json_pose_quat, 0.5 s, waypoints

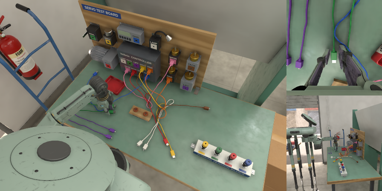R 534 270 26, -1 2 -100, 94 35 0, 27. Base. Camera 144 -228 1008, 48 30 -83, 45 -89 -6
{"arm": {"position": [0.534, 0.270, 0.026], "rotation": [0.007, -0.572, -0.820, -0.006], "gripper": 0.027}, "base": [0.000, 0.000, 0.000]}

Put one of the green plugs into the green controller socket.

{"arm": {"position": [0.534, 0.270, 0.024], "rotation": [0.006, -0.572, -0.820, -0.006], "gripper": 0.000}}
